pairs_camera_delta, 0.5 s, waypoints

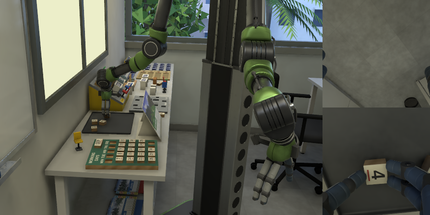R -311 30 1939, -3 94 33, -4 33 -94, 25, tips 0 -21 145, 12 21 147, -12 21 146. L 304 210 896, -3 94 33, 74 -20 64, 126, tips 0 75 145, 12 -74 147, -12 -74 147. Base. Camera 720, 3 -94 -33

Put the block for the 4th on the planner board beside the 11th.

R: position x=+15 y=-22 z=-71 rotation rx=-0.6 ry=+13.7 rz=+5.1 grip=-15 thumb thumb_x=+0 thumb_y=+9 thumb_z=-3 index index_x=+0 index_y=-8 index_z=-2 middle middle_x=+0 middle_y=-8 middle_z=-3 | L: position x=+1 y=+0 z=+0 | base forward=+0 left=+0 turn_left=+0.0
